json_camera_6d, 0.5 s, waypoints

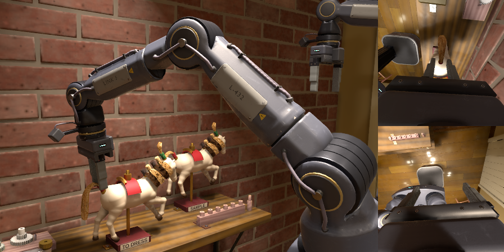R 413 -116 1003, -1 99 12, 79 -6 61, 110. L -225 143 834, 9 97 20, -61 -11 78, 28. Base. Camera 423, 2 -99 -12
{"right": {"position": [0.413, -0.116, 1.003], "rotation": [-0.609, -0.102, 0.787, 0.793, -0.061, 0.606], "gripper": 0.110}, "left": {"position": [-0.225, 0.143, 0.834], "rotation": [-0.784, 0.199, -0.587, -0.613, -0.105, 0.783], "gripper": 0.028}, "base": [0.000, 0.000, 0.000]}

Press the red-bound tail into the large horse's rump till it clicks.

{"right": {"position": [0.413, -0.116, 1.003], "rotation": [-0.609, -0.102, 0.787, 0.793, -0.060, 0.606], "gripper": 0.110}, "left": {"position": [-0.221, 0.062, 0.808], "rotation": [-0.784, 0.200, -0.587, -0.613, -0.103, 0.783], "gripper": 0.070}, "base": [0.000, 0.000, 0.000]}
